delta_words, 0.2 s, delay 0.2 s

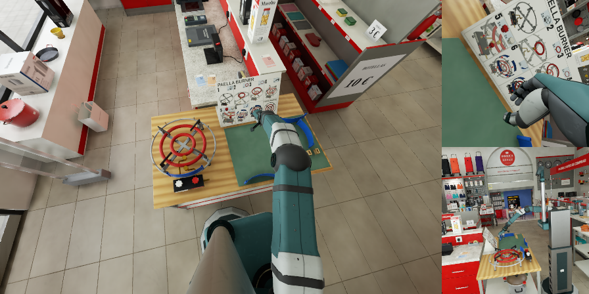R 242 810 540, 30 95 5, -29 4 96, 28, tips 15 25 124, 21 69 125, 4 68 126. Base. Head 77 66. Camera 921, 0 91 41, 100 0 0

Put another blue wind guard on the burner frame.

R away 1t500500501i500500500m500500500 B620500499
